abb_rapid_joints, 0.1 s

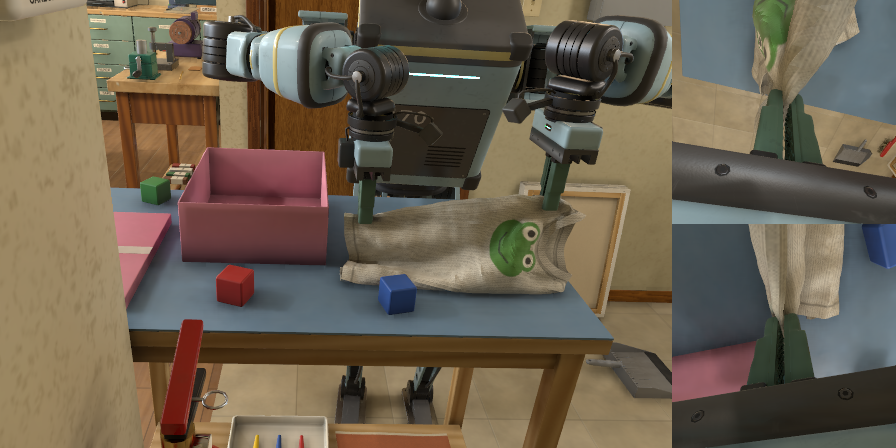R joints 128 29 -93 84 97 -91 -40, 578 -149 89, 1 1 -100, 100 8 1, 3. L joints 128 20 -83 72 94 -101 -32, 597 112 136, 1 0 -100, -100 -9 -1, 4. Torso joints 368. Base. Camera 1342 -193 434, -90 0 -43, -3 100 5
T_ROB_R: MoveAbsJ [128.4,28.6,-93.0,83.8,96.9,-91.2,-39.8], vmax, fine, tool0;
T_ROB_R: g_MoveTo 3.4;
T_ROB_L: MoveAbsJ [127.5,19.7,-83.5,72.4,93.6,-100.6,-31.5], vmax, fine, tool0;
T_ROB_L: g_MoveTo 4.3;
Set_torso [367.6];
Set_base [0.0,0.0,0.0];

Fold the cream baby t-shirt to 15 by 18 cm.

T_ROB_R: MoveAbsJ [128.6,29.3,-93.1,85.7,95.8,-90.5,-38.6], vmax, fine, tool0;
T_ROB_L: MoveAbsJ [127.3,20.8,-83.3,75.6,93.5,-100.4,-29.5], vmax, fine, tool0;
T_ROB_L: g_MoveTo 0.0;
Set_base [-0.2,-0.1,0.0];
